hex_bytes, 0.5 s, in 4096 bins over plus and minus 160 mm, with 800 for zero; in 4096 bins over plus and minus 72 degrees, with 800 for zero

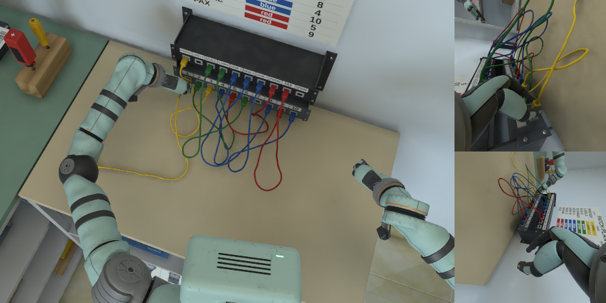R 369 976 408, 43 74 51, -77 0 64, 13, tips 13 21 104, 13 58 105, 6 36 62. L -90 1114 725, 19 82 53, -94 0 34, 5, tips 13 -27 104, 13 -50 106, 6 -38 55. Base. Camera 1219, 3 91 42, 100 -3 0

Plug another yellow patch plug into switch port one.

800800800800800800D538008008008008008008008008007D47FC81E800800800FED80F7C77EB81583B7E68018017F0800800800
